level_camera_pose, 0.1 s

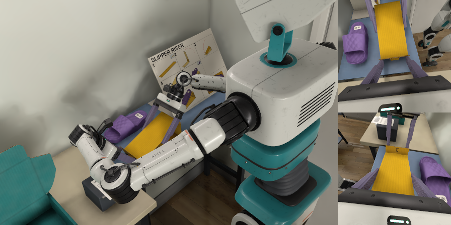R -115 911 1061, -50 71 -49, -70 0 71, 111. L -225 920 953, 43 80 43, 70 1 -71, 81. Base. Camera 964, -4 60 80, 100 6 0
R471728515450571451430500571111 L444730488543580543570501429081 B500500500

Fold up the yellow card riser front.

R471728514450572451430500571102 L446729491544579544570501429080
